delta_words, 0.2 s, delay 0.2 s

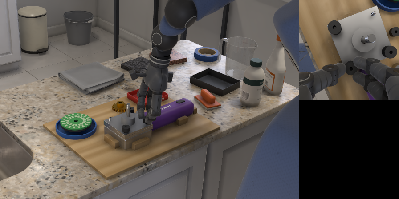R 27 769 1336, -14 99 0, -26 -4 97, 12, tips 0 -17 176, 15 17 178, -15 18 179. Base. Camera 1784, 2 47 88, 100 -4 0

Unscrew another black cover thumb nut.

R right 2 down 1 away 1 tipaway 2 ccw 10 close 12t500506498i500494498m500495498 B500500500
